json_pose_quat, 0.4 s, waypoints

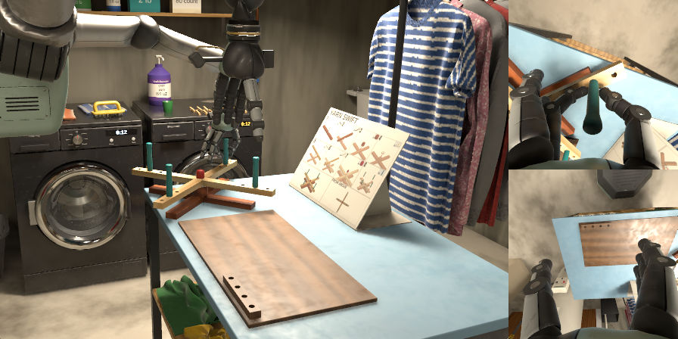R 415 -336 379, 0 0 -100, 0 100 0, 126, tips 0 -75 145, 23 74 147, 0 74 147, -23 74 147. L 661 428 106, 0 1 -100, 97 25 0, 16, tips 0 18 144, 23 -79 145, 0 -15 146, -23 -78 145. Base. Camera 64 -1219 580, 38 88 -29, 92 -39 2
{"right": {"position": [0.415, -0.336, 0.379], "rotation": [0.001, 0.000, -1.000, 0.000], "gripper": 0.126, "thumb": [0.000, -0.075, 0.145], "index": [0.023, 0.074, 0.147], "middle": [0.000, 0.074, 0.147], "ring": [-0.023, 0.074, 0.147]}, "left": {"position": [0.661, 0.428, 0.106], "rotation": [0.003, -0.612, -0.791, -0.002], "gripper": 0.016, "thumb": [0.000, 0.018, 0.144], "index": [0.023, -0.079, 0.145], "middle": [0.000, -0.015, 0.146], "ring": [-0.023, -0.078, 0.145]}, "base": [0.000, 0.000, 0.000]}

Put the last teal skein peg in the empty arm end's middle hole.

{"left": {"gripper": 0.048, "thumb": [0.000, 0.036, 0.145], "index": [0.023, -0.095, 0.135], "middle": [0.000, -0.033, 0.146], "ring": [-0.023, -0.095, 0.135]}}
